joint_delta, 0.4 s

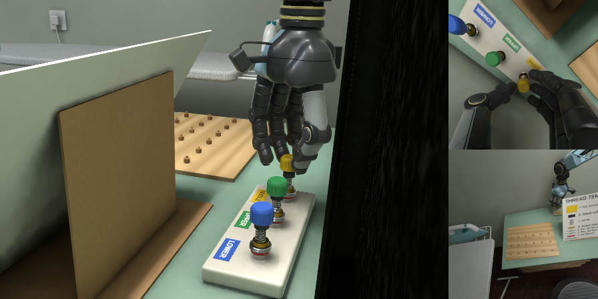R joints 21 54 37 89 -39 51 -95, 805 39 860, 0 -1 -100, -58 82 0, 25, tips 0 -24 176, 30 18 178, 0 24 178, -30 20 177. Torso joints 498. Camera 843 -566 1077, -21 92 -34, 97 23 2

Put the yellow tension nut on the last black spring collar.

R536493525538482439443506t500496500i500505500m500503500r500505500
